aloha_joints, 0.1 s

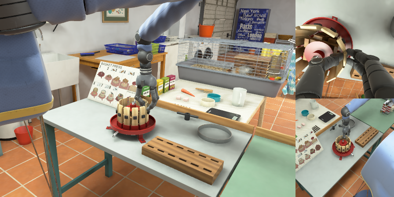R joints 103 15 -122 109 -63 0 -120, 672 -8 957, 4 -6 -100, 51 -85 7, 3, tips 0 -13 175, 15 12 178, -15 13 177. Torso joints 824. Base. Camera -22 -906 1415, 58 74 -34, 80 -60 4
[1.796, 0.264, -2.129, 1.910, -1.096, 0.000, -2.088, 0.02, 0.000, -0.013, 0.175, 0.015, 0.012, 0.178, -0.015, 0.013, 0.177, 0.824, 0.000, 0.000, 0.000]

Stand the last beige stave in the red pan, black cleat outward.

[1.792, 0.265, -2.131, 1.908, -1.093, -0.005, -2.090, 0.00, 0.000, 0.013, 0.162, 0.015, -0.010, 0.167, -0.015, -0.007, 0.168, 0.824, 0.000, 0.000, 0.000]
